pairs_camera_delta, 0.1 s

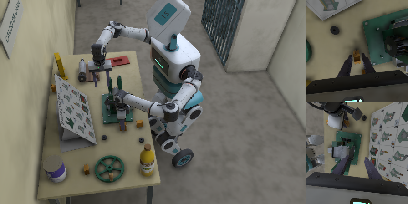R -309 -108 1721, -4 68 73, -99 9 -14, 62. L -189 143 1768, -4 68 74, -4 -74 67, 37. Base. Camera 2251, 4 -68 -73

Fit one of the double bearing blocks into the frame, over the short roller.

L: position x=+0 y=+0 z=+0 rotation rx=+0.1 ry=-0.1 rz=+0.0 grip=-5 | base forward=+0 left=+0 turn_left=+0.0
